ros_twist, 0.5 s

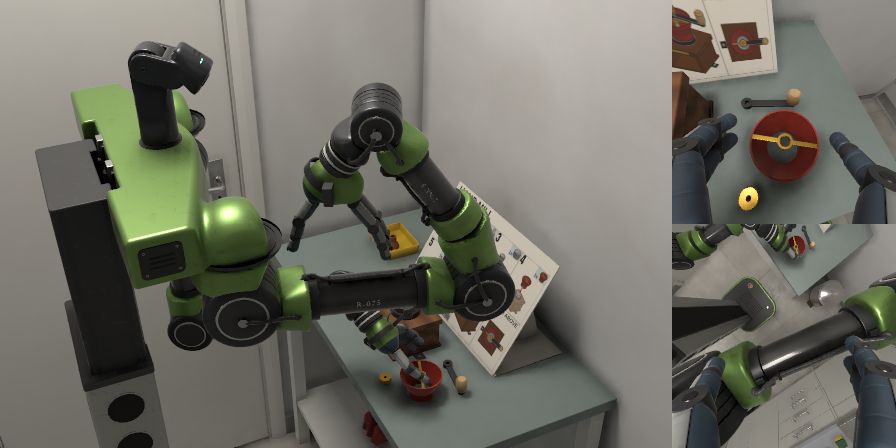R 245 -232 1384, 6 1 -100, 84 -54 4, 126, tips 0 -75 146, 12 74 147, -12 74 147. L 506 -17 873, 66 -21 -73, -29 -96 1, 101, tips 0 59 145, 12 -59 147, -12 -59 147. Base. Camera -143 -1225 2103, 30 79 -54, 92 -38 -4

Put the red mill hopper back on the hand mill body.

right_twist: {linear: {x: 0.000, y: 0.000, z: 0.000}, angular: {x: 0.00, y: 0.00, z: 0.00}}
right_gripper: {position: 0.126}
right_thumb: {thumb_x: 0.000, thumb_y: 0.000, thumb_z: 0.000}
right_index: {index_x: 0.000, index_y: 0.000, index_z: 0.000}
right_middle: {middle_x: 0.000, middle_y: 0.000, middle_z: 0.000}
left_twist: {linear: {x: 0.000, y: -0.003, z: -0.003}, angular: {x: 0.00, y: -0.01, z: -0.02}}
left_gripper: {position: 0.102}
left_thumb: {thumb_x: 0.000, thumb_y: 0.000, thumb_z: 0.000}
left_index: {index_x: 0.000, index_y: 0.000, index_z: 0.000}
left_middle: {middle_x: 0.000, middle_y: 0.000, middle_z: 0.000}
cmd_vel: {linear: {x: 0.000, y: 0.000}, angular: {z: 0.000}}
